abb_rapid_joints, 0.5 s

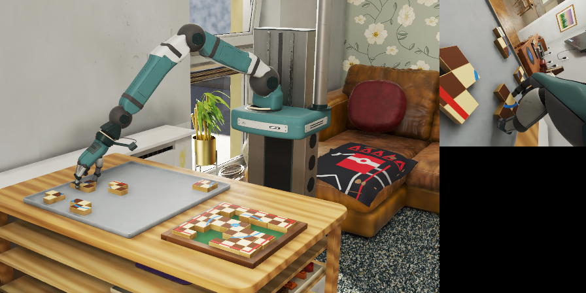R joints 25 54 84 0 -31, 680 -290 27, -1 -33 -94, 100 -1 0, 38, tips 15 10 124, 15 82 125, 6 44 74. Torso joints 561. Base. Camera 1786 1024 610, -79 -56 -27, -58 82 0
MoveAbsJ [24.7,54.5,84.5,0.0,-30.6], vmax, fine, tool0;
g_MoveTo 37.8;
Set_thumb [15.1,10.1,124.1];
Set_index [15.3,82.1,125.1];
Set_middle [6.5,43.7,74.1];
Set_torso [561.0];
Set_base [0.0,0.0,0.0];

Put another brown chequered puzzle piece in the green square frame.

MoveAbsJ [25.4,55.0,82.7,3.0,-20.9], vmax, fine, tool0;
g_MoveTo 21.8;
Set_thumb [15.8,17.8,124.4];
Set_index [15.3,75.1,125.1];
Set_middle [6.5,43.7,68.7];
